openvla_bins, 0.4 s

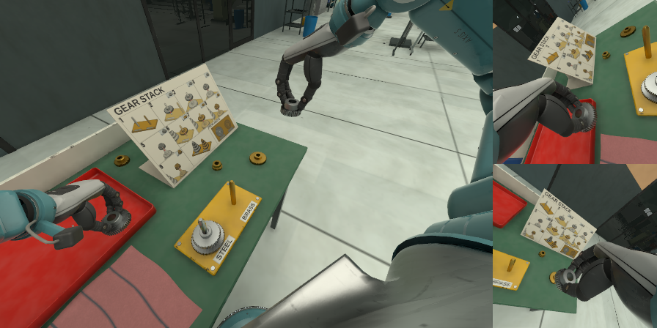R 101 -136 381, 0 68 73, -62 -57 54, 22, tips 15 27 124, 24 66 125, 6 62 124. L -292 115 385, 0 68 73, 12 73 -68, 23, tips 15 -28 124, 24 -67 125, 6 -65 125. Base. Camera 525, 0 -68 -73

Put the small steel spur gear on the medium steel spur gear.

128 128 128 128 128 128 19 127 128 128 128 129 129 128 128 128 204 121 126 128 139 139 23 128 128 128 128 128 128 128 128 128 128 128 128
